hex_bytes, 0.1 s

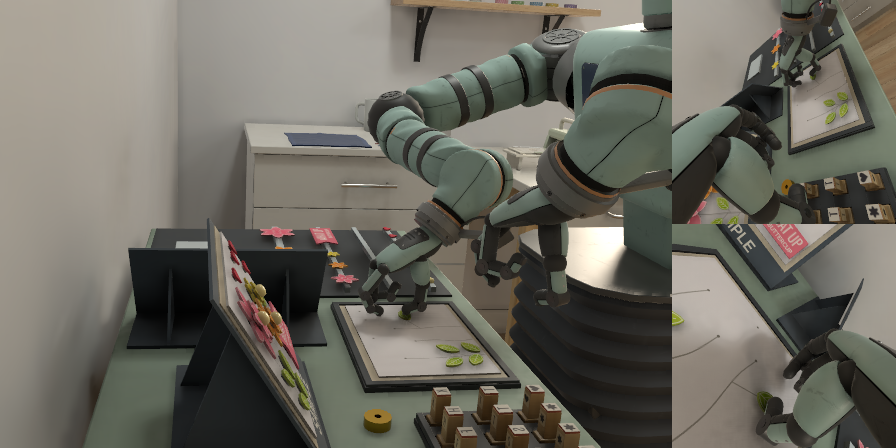R 88 340 836, -6 100 -2, -94 -6 -33, 14, tips 14 21 90, 14 58 91, 5 36 62. L 170 218 594, 0 100 0, 61 0 -79, 25, tips 13 -13 91, 13 -65 92, 6 -36 63. Base. Camera 1152, 1 26 97, 100 -5 0

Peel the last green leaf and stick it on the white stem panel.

7A57FF79E8077FE80DA2C8008008008008008008008008007FC7FF802800800800AEC800800800800800800800800800800800800
